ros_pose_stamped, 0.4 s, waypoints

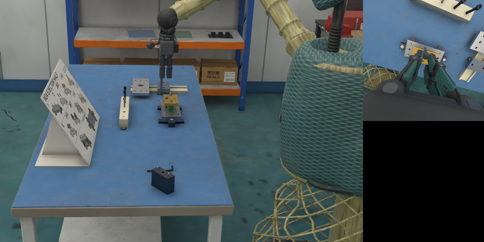R 681 -223 202, 1 1 -100, 24 -97 0, 15. Base. Camera 320 1801 922, 13 -90 -42, -99 -16 3
pose: {position: {x: 0.6807, y: -0.2227, z: 0.2022}, orientation: {x: -0.992, y: -0.123, z: -0.006, w: 0.003}}
gripper: {position: 0.0146}
base: {forward: 0.0000, left: 0.0000, turn_left: 0.000}

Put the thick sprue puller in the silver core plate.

pose: {position: {x: 0.6364, y: -0.2451, z: 0.1851}, orientation: {x: -0.992, y: -0.123, z: -0.001, w: 0.002}}
gripper: {position: 0.0001}
